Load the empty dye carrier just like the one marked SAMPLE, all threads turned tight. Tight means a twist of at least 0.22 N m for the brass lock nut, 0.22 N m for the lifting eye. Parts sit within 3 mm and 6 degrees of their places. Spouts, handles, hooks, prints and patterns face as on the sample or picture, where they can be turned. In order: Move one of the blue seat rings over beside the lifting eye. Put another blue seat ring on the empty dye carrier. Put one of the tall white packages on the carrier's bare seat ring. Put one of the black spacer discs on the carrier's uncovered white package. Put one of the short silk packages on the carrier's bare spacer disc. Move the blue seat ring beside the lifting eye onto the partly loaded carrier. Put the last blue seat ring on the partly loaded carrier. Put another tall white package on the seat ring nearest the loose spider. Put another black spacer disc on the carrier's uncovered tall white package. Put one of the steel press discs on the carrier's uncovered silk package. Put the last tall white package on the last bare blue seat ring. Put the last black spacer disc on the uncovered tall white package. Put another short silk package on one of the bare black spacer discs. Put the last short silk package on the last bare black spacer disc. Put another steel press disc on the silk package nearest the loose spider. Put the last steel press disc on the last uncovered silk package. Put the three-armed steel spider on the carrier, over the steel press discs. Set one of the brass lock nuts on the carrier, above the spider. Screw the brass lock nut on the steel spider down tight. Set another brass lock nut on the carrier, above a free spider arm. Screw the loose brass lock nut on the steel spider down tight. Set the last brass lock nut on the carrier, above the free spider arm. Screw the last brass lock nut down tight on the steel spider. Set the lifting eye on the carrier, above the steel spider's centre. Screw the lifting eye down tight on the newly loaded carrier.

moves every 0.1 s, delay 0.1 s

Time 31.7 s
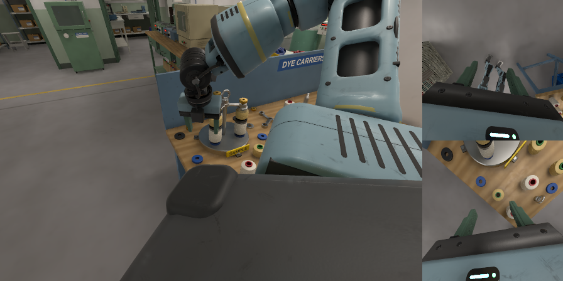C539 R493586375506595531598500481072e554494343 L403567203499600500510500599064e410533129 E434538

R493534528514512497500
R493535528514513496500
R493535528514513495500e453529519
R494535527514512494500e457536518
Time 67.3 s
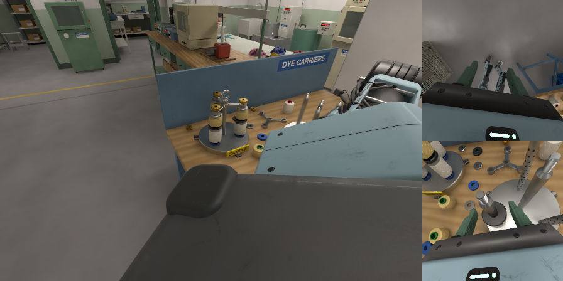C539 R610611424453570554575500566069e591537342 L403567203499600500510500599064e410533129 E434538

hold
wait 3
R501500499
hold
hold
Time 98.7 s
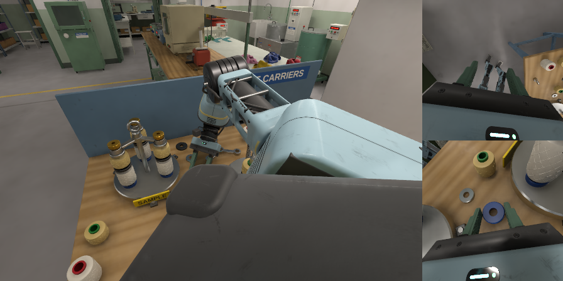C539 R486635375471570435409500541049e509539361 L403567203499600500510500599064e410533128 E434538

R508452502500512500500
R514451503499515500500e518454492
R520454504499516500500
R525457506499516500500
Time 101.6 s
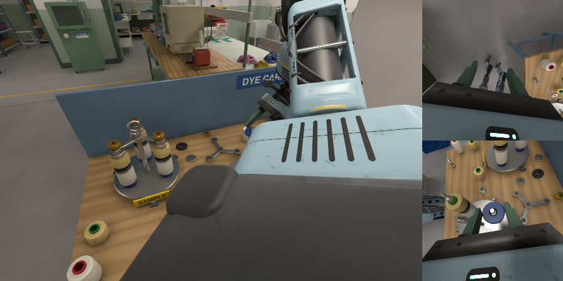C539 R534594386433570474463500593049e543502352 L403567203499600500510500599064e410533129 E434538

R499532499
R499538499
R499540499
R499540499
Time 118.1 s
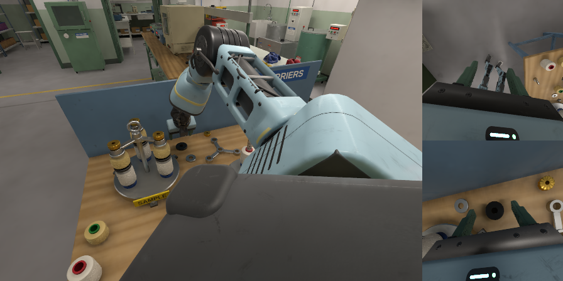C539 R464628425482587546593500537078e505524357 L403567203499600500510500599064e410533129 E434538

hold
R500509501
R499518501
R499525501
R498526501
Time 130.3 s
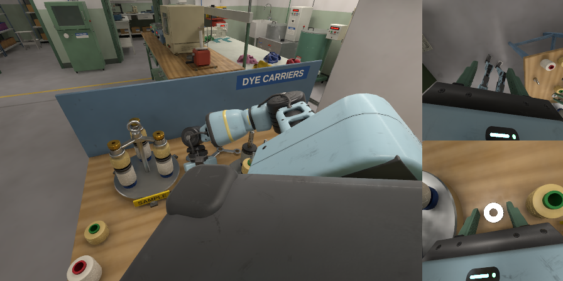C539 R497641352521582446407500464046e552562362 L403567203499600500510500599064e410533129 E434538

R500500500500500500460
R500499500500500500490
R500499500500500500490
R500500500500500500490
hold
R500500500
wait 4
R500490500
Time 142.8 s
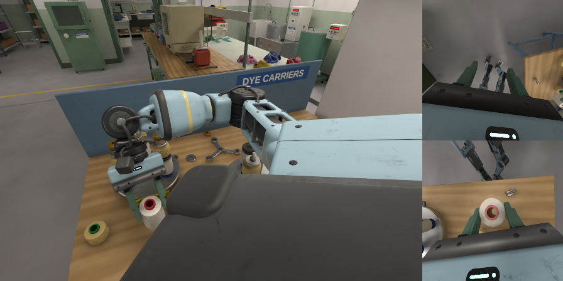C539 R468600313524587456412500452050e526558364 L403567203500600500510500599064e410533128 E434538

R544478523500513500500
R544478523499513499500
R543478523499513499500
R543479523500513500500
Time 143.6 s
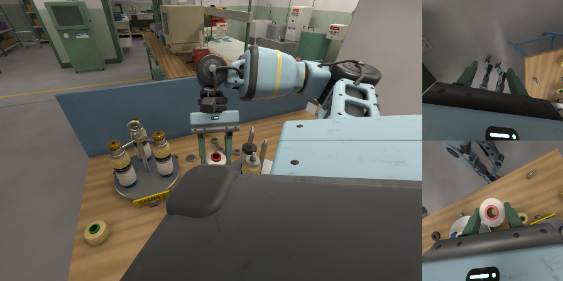C539 R505581333504587450400500491050e579540352 L403567203499600500510500599064e410533129 E434538

R544482524500513500500
R544483524500513499500
R545483524500513499500e527482465
R545484525500514499500e521471464
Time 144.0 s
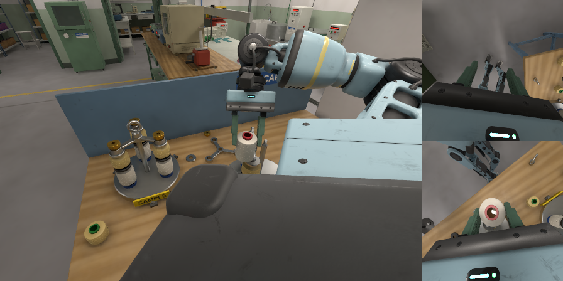C539 R525573343494586450401499511050e596536337 L403567203499600500510500599064e410533129 E434538

R545486526500514499500e516476468
R545488526500513500500e513488475
R547492526500511500500e509488480
R546498525500509499500e504485484
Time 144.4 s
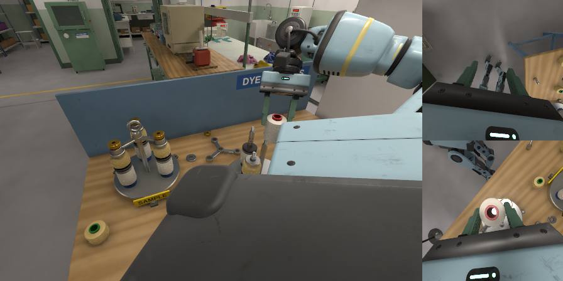C539 R544566354484586452405500531050e604527323 L403567203499600500510500599064e410533129 E434538

R539509521500506499500e502493492
R529518516e500497497
R515522509e499494499
R505522504e498496500
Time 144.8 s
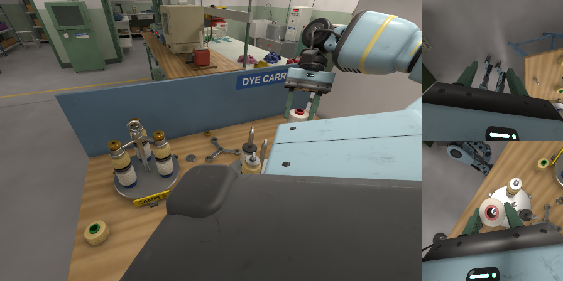C539 R561569363480586454408500540050e605523319 L403567203499600500510500599064e410533129 E434538

R500513501
R499505500500501500500
hold
R500499499500500500500
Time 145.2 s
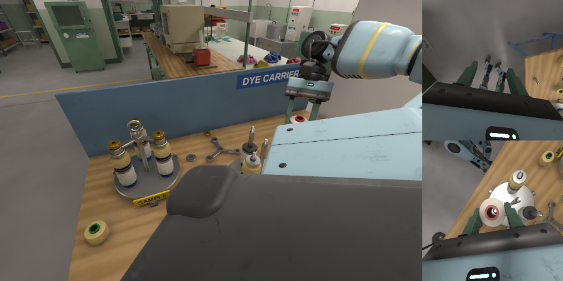C539 R563575364480586454409500541050e605522319 L403567203499600500510500599064e410533129 E434538

hold
hold
hold
R499507500500500500509
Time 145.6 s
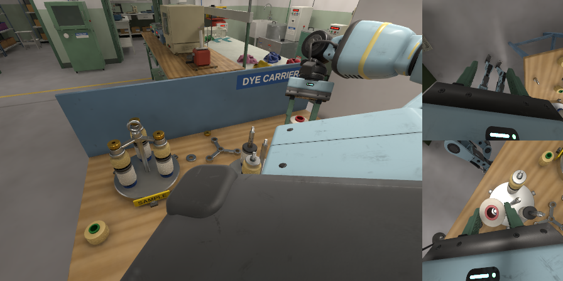C539 R563575363480587454408500540050e605522319 L403567203499600500510500599064e410533129 E434538

R499514499
R499516499
R500514500
R500512500500500500509
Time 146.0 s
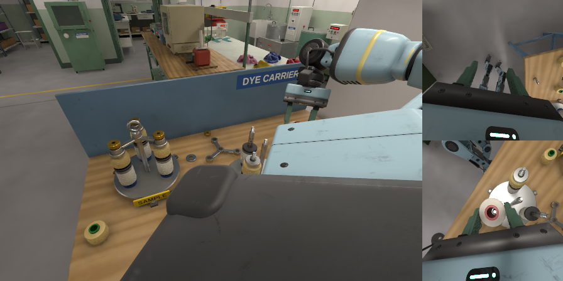C539 R563580363480586454408500540050e605523319 L403567203499600500510500599064e410533128 E434538

R500512500
R500514500500500500509
R500518500500500500509
R500525500
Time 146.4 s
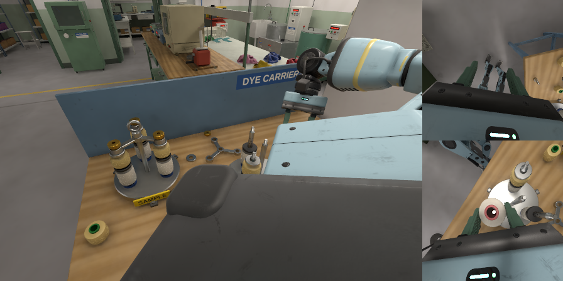C539 R563586363480586454408500540050e605525320 L403567203499600500510500599064e410533129 E434538

R500534500
R500539500501500500509
R500540500
R500541500500500500509e498515510
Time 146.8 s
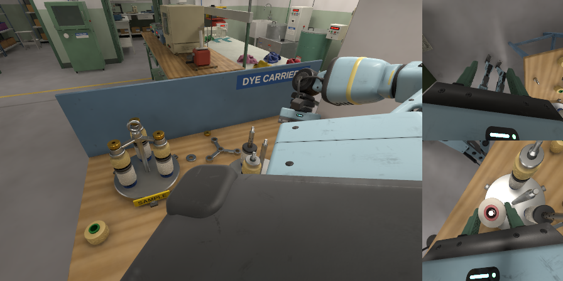C539 R563601363479587454409500540051e605529322 L403567203499600500510500599064e410533129 E434538

R500539500e498516510
R500535500500500500509e497513509
R500529501e496510508
R499520500
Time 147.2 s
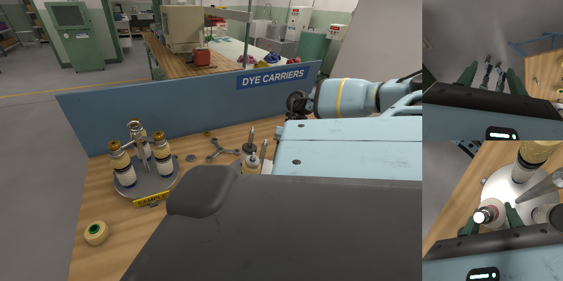C539 R563617363480586454408500540051e604535326 L403567203499600500510500599064e410533128 E434538

R500512500
hold
R500502501
hold
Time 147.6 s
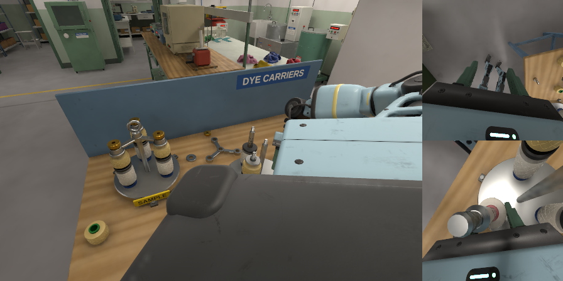C539 R563621363480586454408500540051e603537328 L403566203499600500510500599064e410533128 E434538

hold
R499499500500500500519
hold
hold
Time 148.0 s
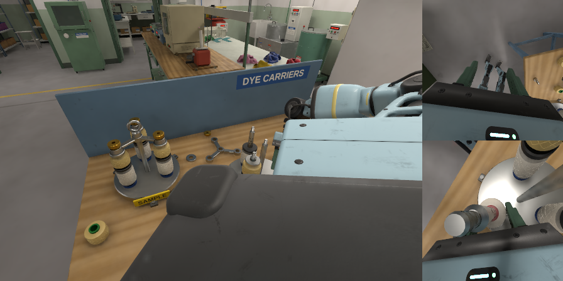C539 R563621363480586454408500540062e603537328 L403566203499600500510500599064e410533129 E434538

hold
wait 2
R504497507
R509493516
R518490525
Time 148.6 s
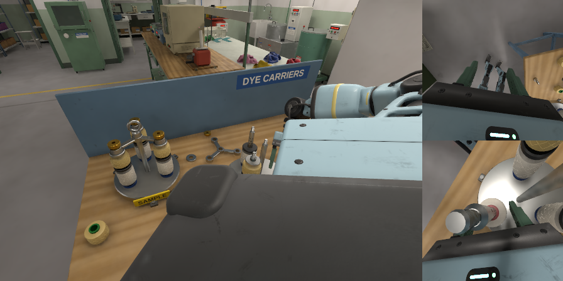C539 R563621364480586454408500540070e603537329 L403567203499600500510500599064e410533129 E434538

R527489527500500500508
R538493518e500503501
R546498504e507503491
R549505491
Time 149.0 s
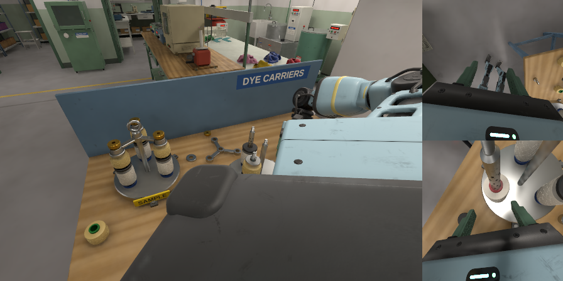C539 R574617374480586454408500540078e601537331 L403567203499600500510500599064e410533128 E434538

R547510483
R542515480
R535518481
R521518488
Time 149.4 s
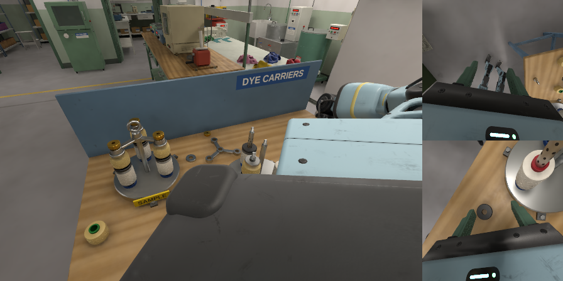C539 R594621368480586454408500540078e605539325 L403567203499600500510500599064e410533129 E434538

R509516495
R502510499
hold
R500500500501500500500
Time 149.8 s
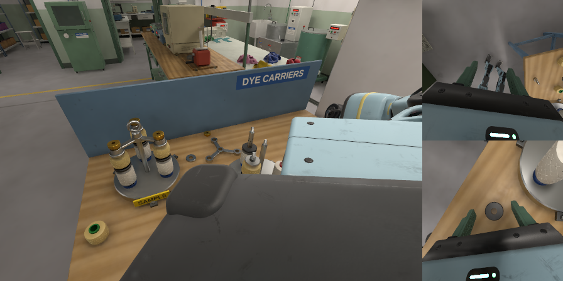C539 R600628364480586454408500540078e606541324 L403567203499600500510500599064e410533128 E434538

hold
hold
hold
R500509500e500508500
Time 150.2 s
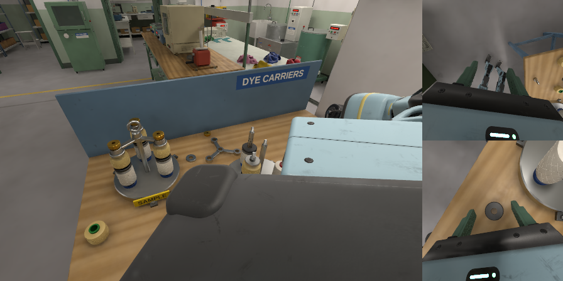C539 R600628364480587454408500540078e607541323 L403567203499600500510500599064e410533129 E434538

R501518499
R501525498
R501526498
R500522500
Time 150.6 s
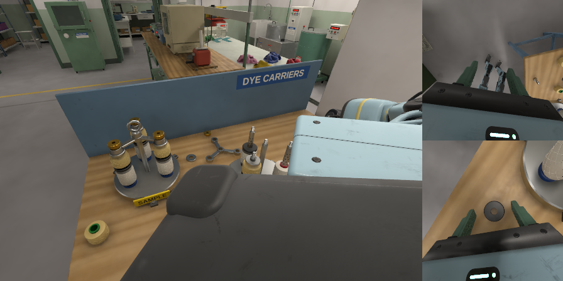C539 R601634364480587454408500540078e606545324 L403567203499600500510500599064e410533129 E434538

R500514500
R500507500
hold
R500500500
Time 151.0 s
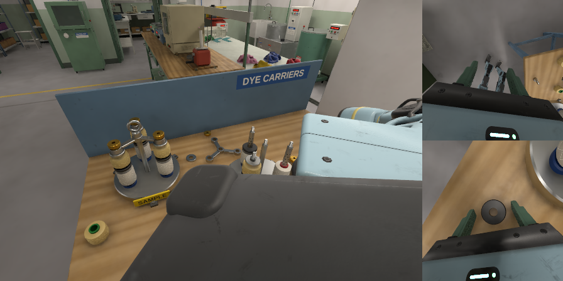C539 R601641363480587454408500540078e605549326 L403567203499600500510500599064e410533128 E434538

R500500500500500499460
R500500500500500499460
R500500500500500500460
R500499500500500500460
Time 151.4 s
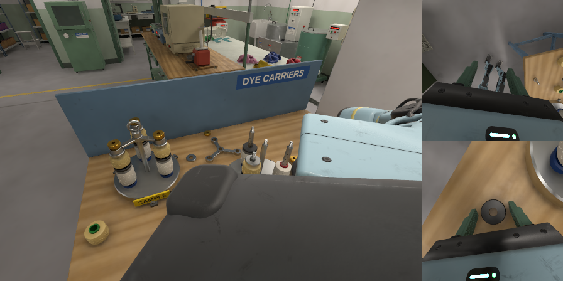C539 R601641363480587454408500540061e605549326 L403567203499600500510500599064e410533129 E434538

R500500500500500500490
R500500500500500500490
R500500500500500500490
hold
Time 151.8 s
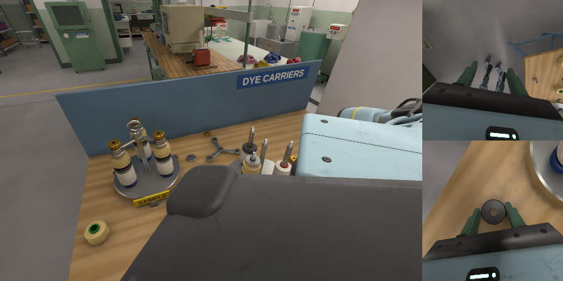C539 R601641364480587454408500540054e605549326 L403567203499600500510500599064e410533129 E434538

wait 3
R500490500
R500479500
R500465499500498500500
R499454499500497501500e506475488
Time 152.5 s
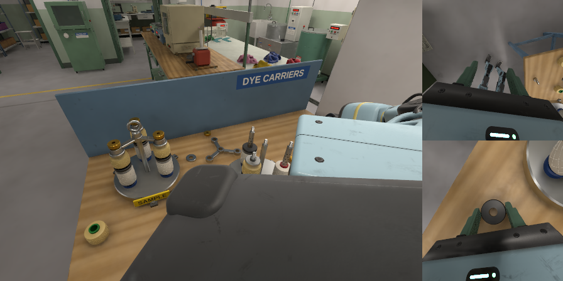C539 R601635363481587454408500540054e606546325 L403567203499600500510500599064e410533128 E434538

R496447499499495501500e504472488
R494446499499494500500e502472489
R489447500499494500500
R484448500499494500500
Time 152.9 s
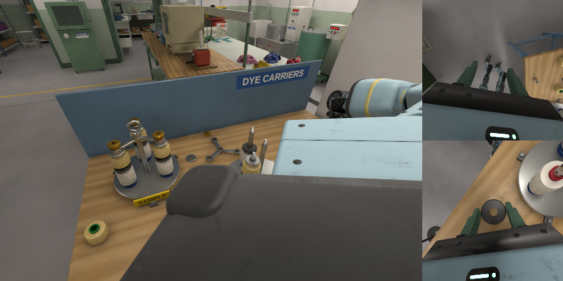C539 R599612363484587453405500533054e608534320 L403567203499600500510500599064e410533129 E434538

R477451499500494500500
R471454499500494501500
R464459499499494501500
R459465499499494500500
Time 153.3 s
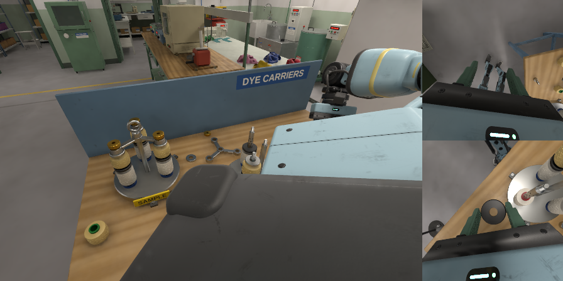C539 R588592363488587452403500524054e606523317 L403567203499600500510500599064e410533129 E434538

R454473499499494500500
R454480499500495501500
R461490499500497501500e494501512
R472500500
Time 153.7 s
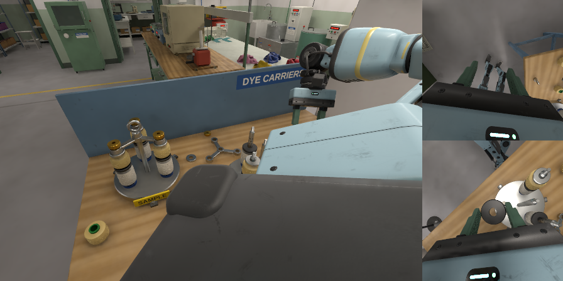C539 R569581363492587451401500516054e603518320 L403567203499600500510500599064e410533129 E434538

R485510500
R495515500500500500500
R500511500
hold
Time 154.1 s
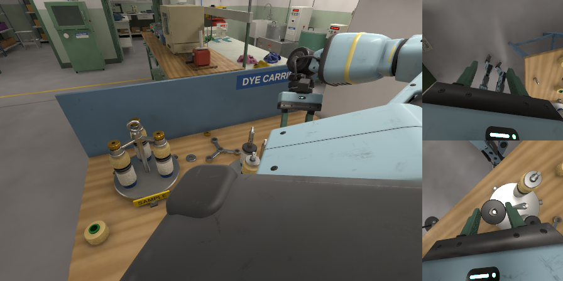C539 R563585363493587451401500515054e601520324 L403567203499600500510500599064e410533129 E434538

R500500500
hold
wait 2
R500507500
R500513500
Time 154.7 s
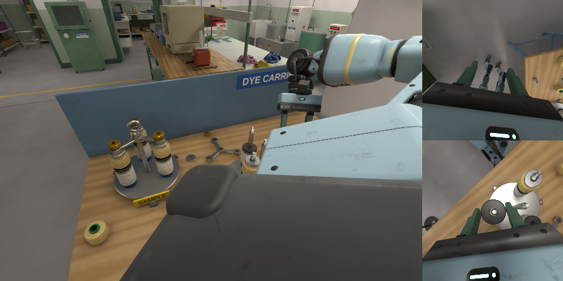C539 R563585363492587451401500515054e601520324 L403567203499600500510500599064e410533129 E434538

R500515501
R500514501
R500514500
R500515499
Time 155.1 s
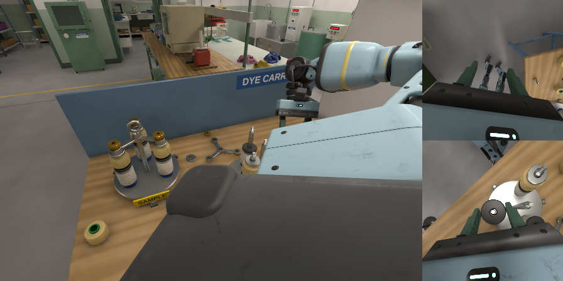C539 R563591363493587451401500515054e601521325 L403567203499600500510500599064e410533128 E434538

R499522500
R499529500
R500533500
R500533500
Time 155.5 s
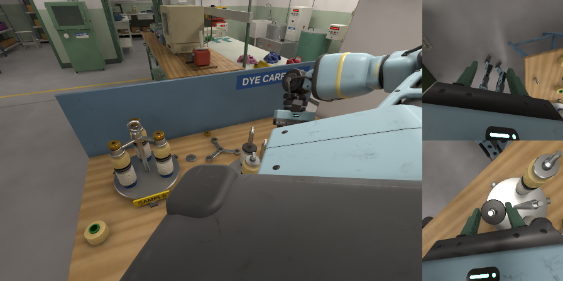C539 R563601363493587451401500515054e600524328 L403567203499600500510500599064e410533129 E434538

R500525500
R500515500
R500506500
hold
